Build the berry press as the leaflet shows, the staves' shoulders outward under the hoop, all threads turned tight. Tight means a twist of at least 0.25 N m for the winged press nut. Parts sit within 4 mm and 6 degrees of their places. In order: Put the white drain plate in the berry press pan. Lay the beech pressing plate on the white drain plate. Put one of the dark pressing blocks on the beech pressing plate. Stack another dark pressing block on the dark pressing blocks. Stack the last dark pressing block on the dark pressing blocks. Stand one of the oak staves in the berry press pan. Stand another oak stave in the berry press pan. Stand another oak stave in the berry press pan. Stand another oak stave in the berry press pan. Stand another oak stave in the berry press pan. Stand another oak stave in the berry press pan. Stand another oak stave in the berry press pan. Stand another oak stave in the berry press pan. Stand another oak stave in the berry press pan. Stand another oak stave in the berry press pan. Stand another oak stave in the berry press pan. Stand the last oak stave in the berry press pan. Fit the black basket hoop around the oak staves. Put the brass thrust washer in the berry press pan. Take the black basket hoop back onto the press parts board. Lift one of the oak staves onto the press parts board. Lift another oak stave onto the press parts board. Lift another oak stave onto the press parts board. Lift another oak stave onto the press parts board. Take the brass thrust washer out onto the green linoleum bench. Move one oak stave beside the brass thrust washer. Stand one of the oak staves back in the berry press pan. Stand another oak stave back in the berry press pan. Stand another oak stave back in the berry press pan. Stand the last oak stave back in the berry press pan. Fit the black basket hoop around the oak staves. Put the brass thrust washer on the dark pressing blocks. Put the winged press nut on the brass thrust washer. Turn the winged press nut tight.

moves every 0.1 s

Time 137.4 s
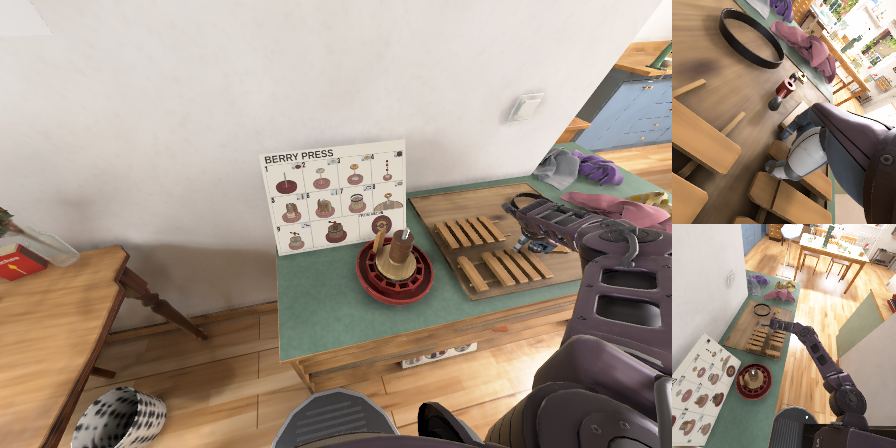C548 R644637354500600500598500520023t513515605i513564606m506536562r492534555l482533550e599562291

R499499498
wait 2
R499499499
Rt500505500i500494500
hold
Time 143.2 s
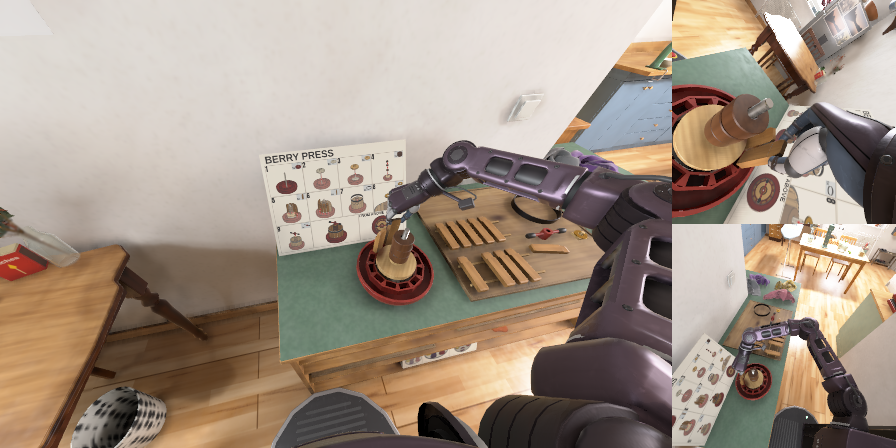C548 R539603350493598517403498475012t512521604i513555605m506538553r492535547l482535543e597547295

hold
hold
hold
R499500500500501500500
R498501500
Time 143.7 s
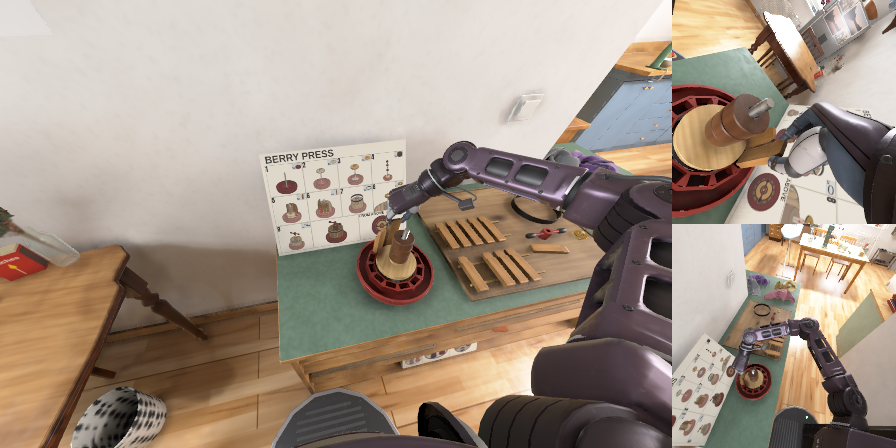C548 R539603350493598517403497476012t512521604i513555605m506538553r492535547l482535543e597548295

R498503500500502500500
R498503500
R499504500
R499504499
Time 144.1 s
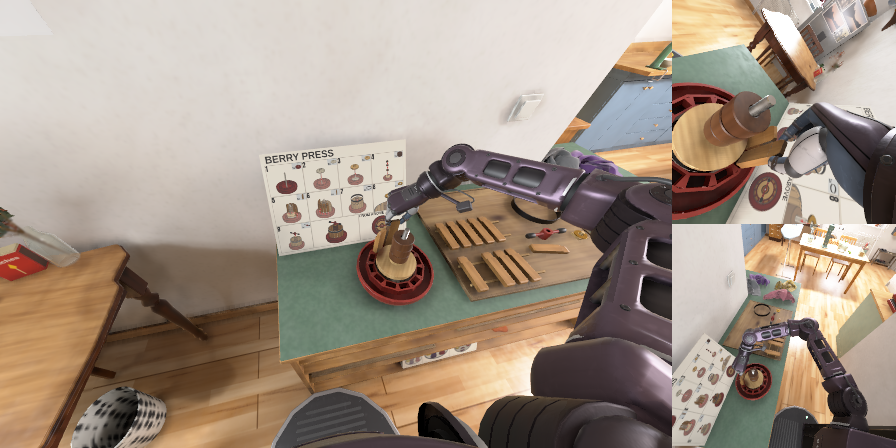C548 R539604350493598517403497477012t512521604i513555605m506538553r492535547l482535543e597548295

R499505499
R499505499
R499504500
R498504500500500499500
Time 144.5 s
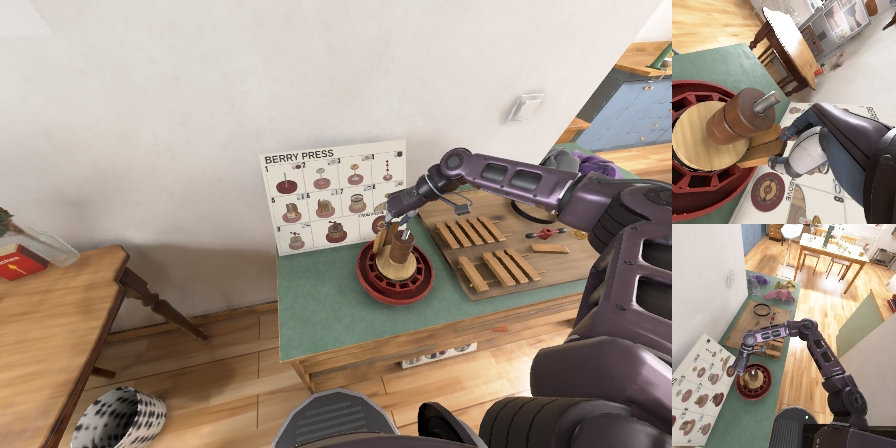C548 R539607351493598517403497477012t512521604i513555605m506538553r492535547l482535543e596549296

R498504500499500499500
R498505500
R499505501498501499500
R499505501
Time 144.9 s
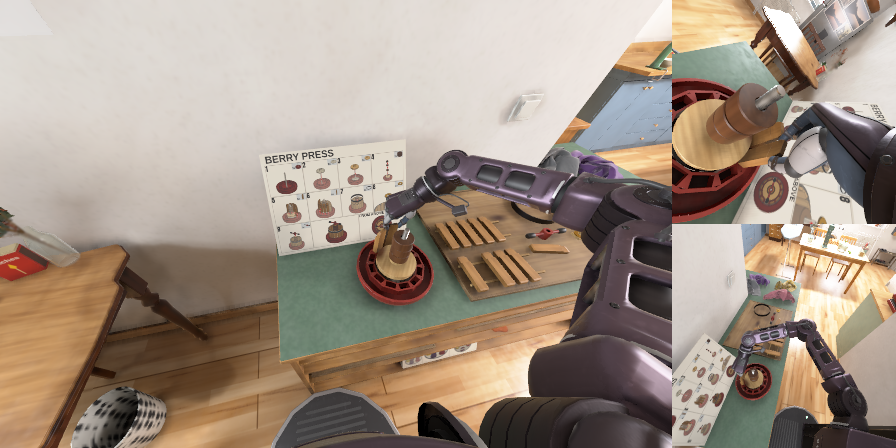C548 R538609351495599516402498478012t512521604i513555605m506538553r492535547l482535543e595550297

hold
hold
R499499499
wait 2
Rt501507499i501494499
Rt501500500i500499500
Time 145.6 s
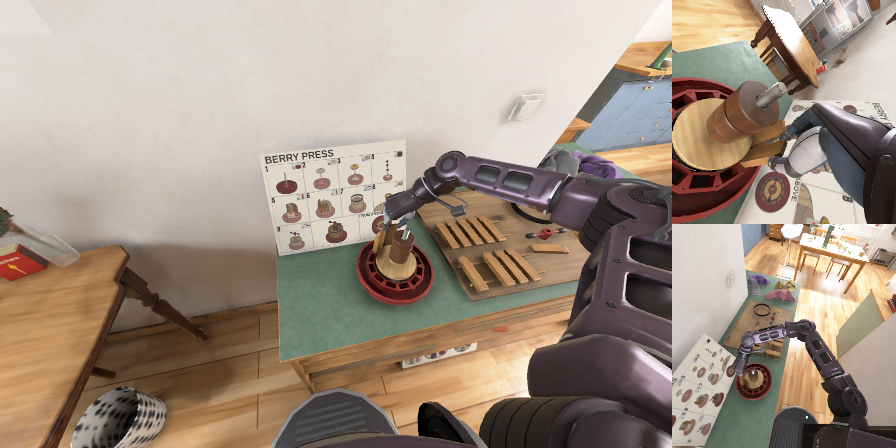C548 R538609351495599515402498478013t513521604i513555605m506538553r492535547l482535543e595550297

Rt500498500i500502500
Rt500496500i500503500
hold
Rt500499500
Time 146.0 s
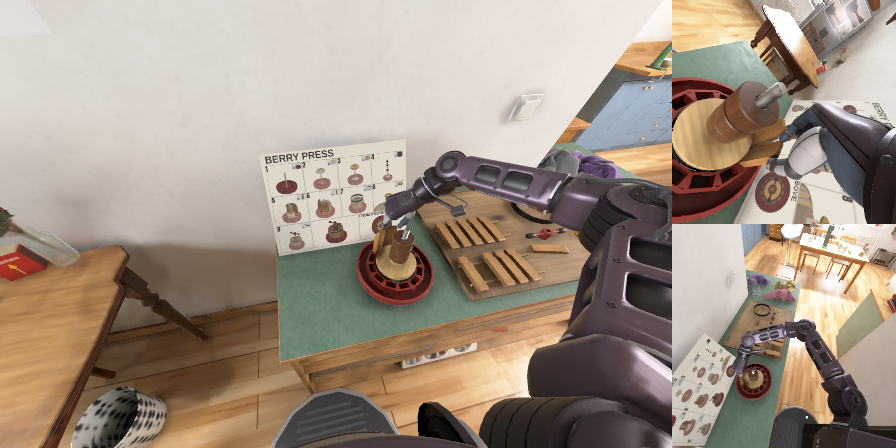C548 R538609351495599515402498478017t513518604i512558605m506538553r492535547l482535543e595550297

Ri500502500
hold
R499497499
R499491499
R499485499t500497500i500506500m500499503r500499502l500500502
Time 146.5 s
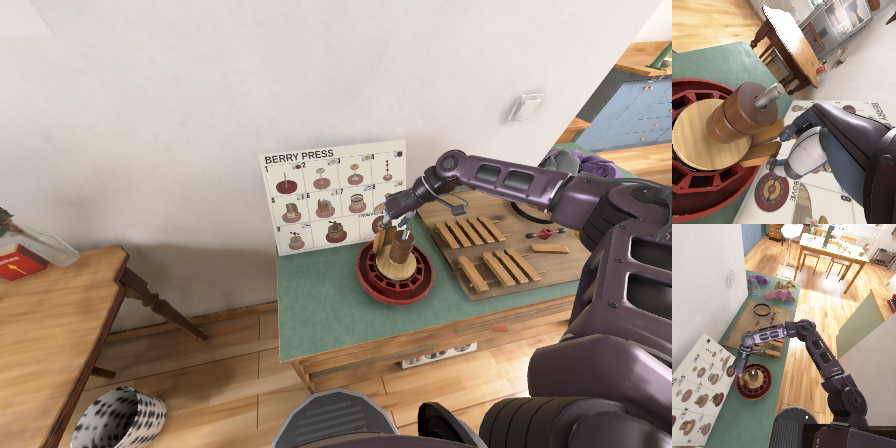C548 R538609351495599515402498478018t513518604i512559605m506538553r492535547l482535543e595549297

R499480499i500505500m500500505r500499505l500499503e501489498
R499480499t500498500i500503500m500500505l501498505
R499481499m499500505l500499503
R499487498m499500504r500500502l500500503
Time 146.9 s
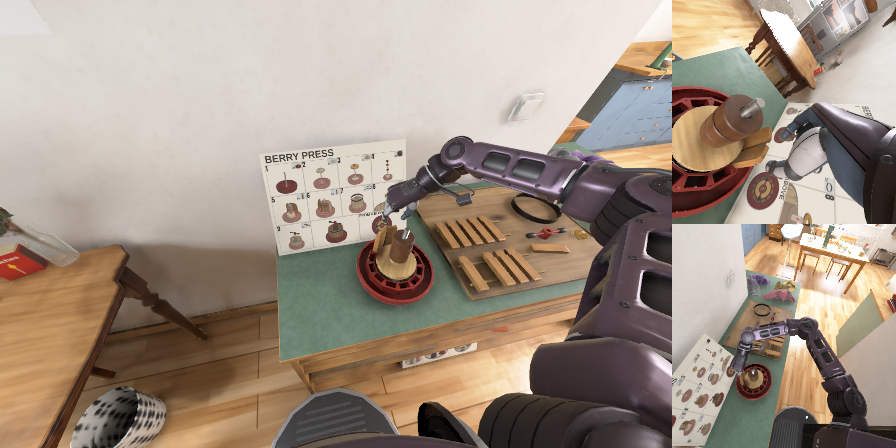C548 R538601351495599515402499478022t513515604i512564605m506537559r492534552l482533547e596546297

R499493499m500500503l500500502
Rr500500502
Rm500500501l500500501
Rr500500502
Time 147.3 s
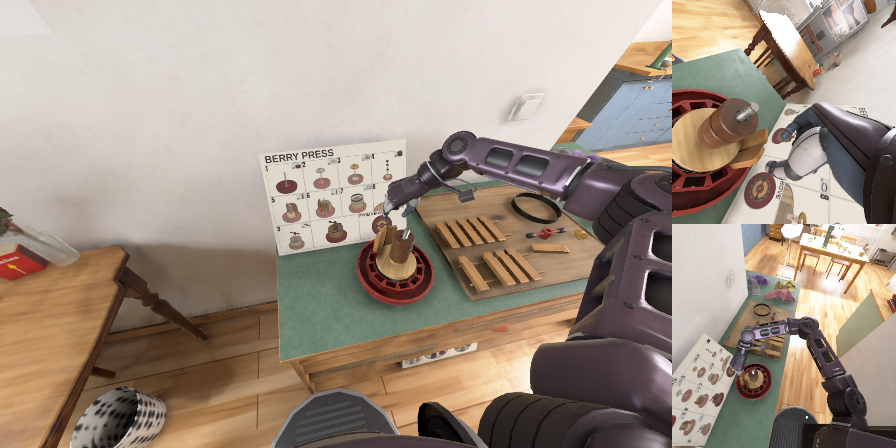C548 R538599351495599515402498478023t513515604i512564605m505537562r492534554l482533549e596545296

Rl501500501 B500499500
B500492500
B501479500
B501468500
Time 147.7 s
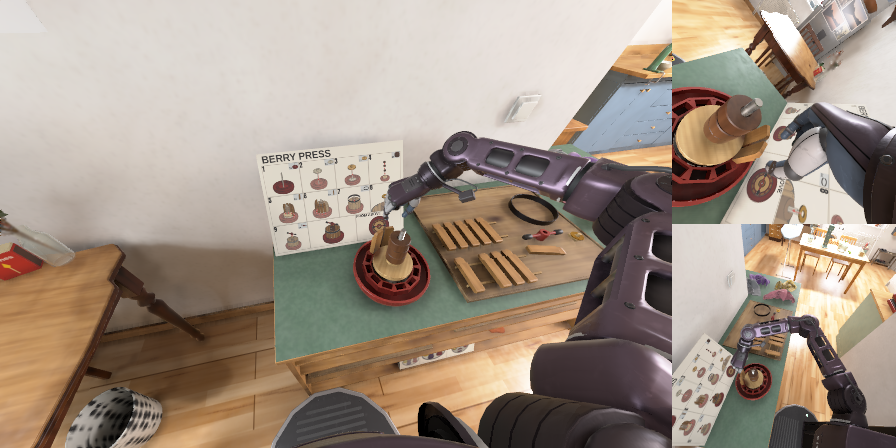C548 R539599351496599515402499478023t513515604i512564605m505537562r492534556l483533550e598545297

B501466500
B501473500
hold
hold
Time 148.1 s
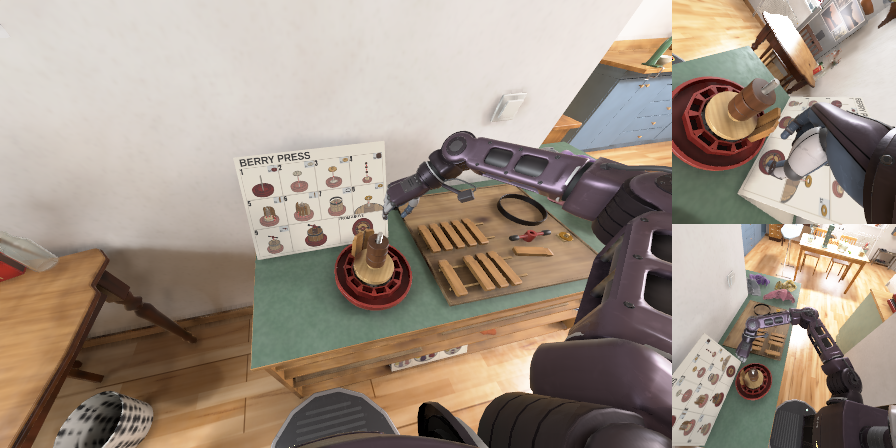C548 R537599351495599515402498478023t513515604i512564605m505537562r492534556l483533550e594545296

hold
hold
hold
hold
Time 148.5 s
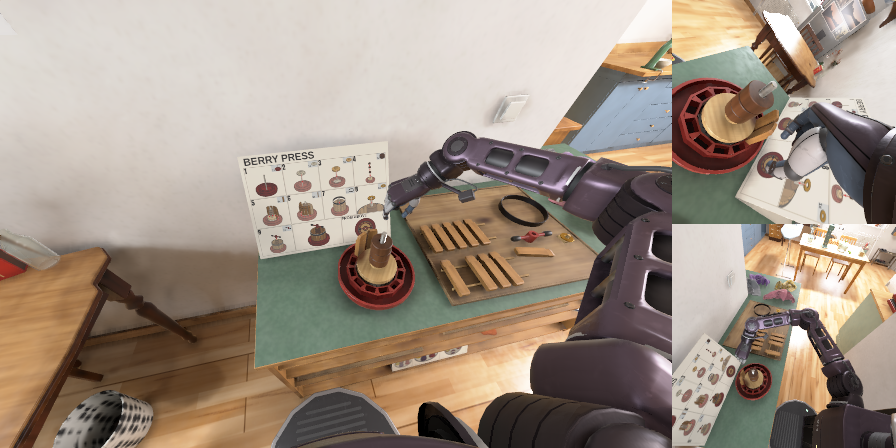C548 R538599351495599515402498478023t513515604i512564605m505537562r492534556l483533550e595545296

hold
hold
R503501501499505500500
R509503503498510500500
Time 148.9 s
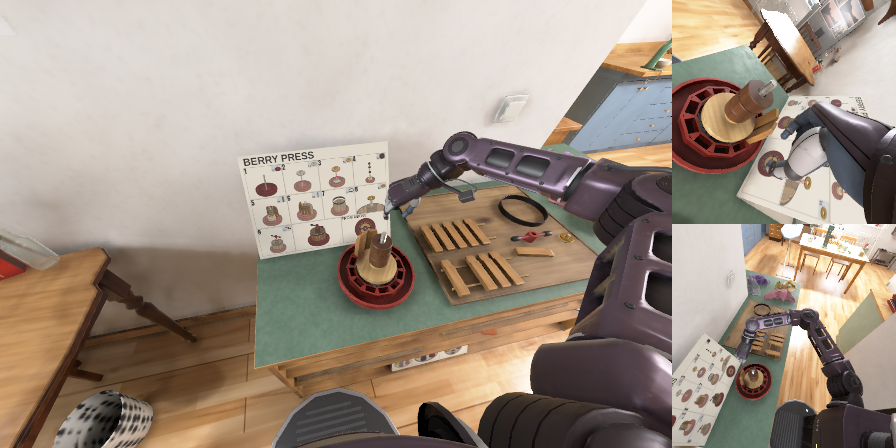C548 R539600352496599515402498482023t513515604i512564605m505537562r492534556l483533550e596545296

R517505506497519499500
R522507508496527499500
R529509511495535500500
R533511513494540501500
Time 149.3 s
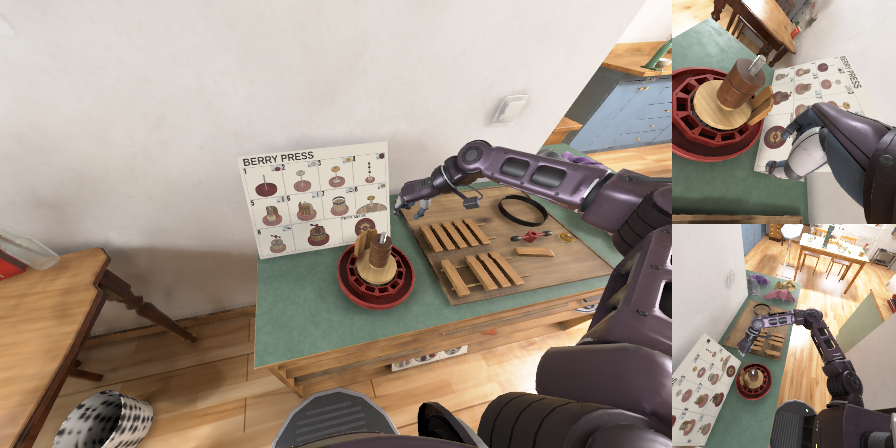C548 R549603355500600509402499520023t513515604i512564605m505537562r492534556l483533550e600546292

R536512514493542502500e511499485
R536512515493543503500
R536512515494543504500
R536512514495542504500
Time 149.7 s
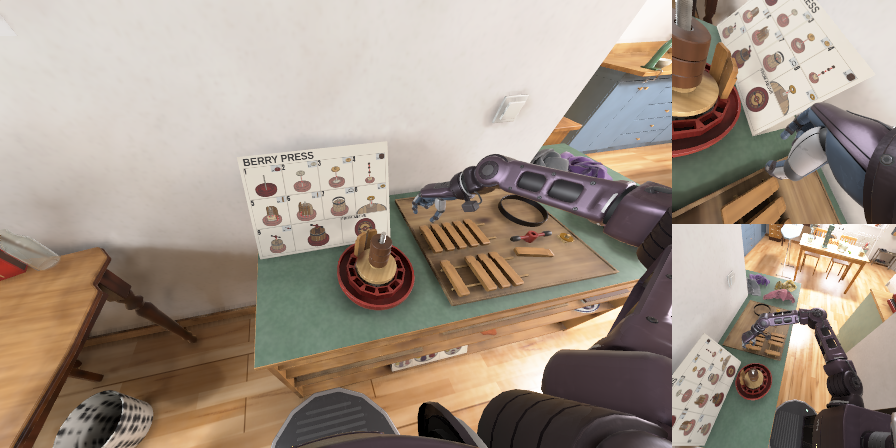C548 R561607360499600500424499565023t513515604i512564605m505537562r492534556l483533550e603546287

R537512514496542505500
R537512513497542506500e506507492
R537512513497543506500e505508493
R537512513498543506500e502506497
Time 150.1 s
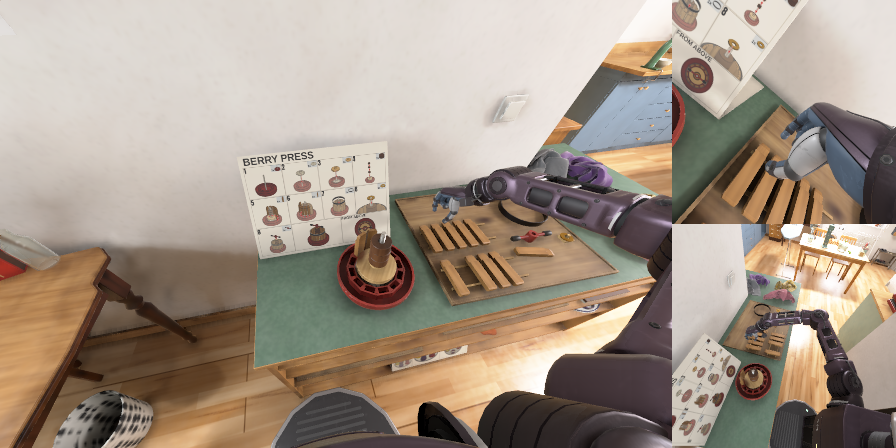C548 R577613367489599498477500597023t513515604i512564605m505537562r492534556l483533550e605548284

R537512513499543507500e501505500
R536512513501542507500e500507503
R537513513501543507500
R537513513502543506500
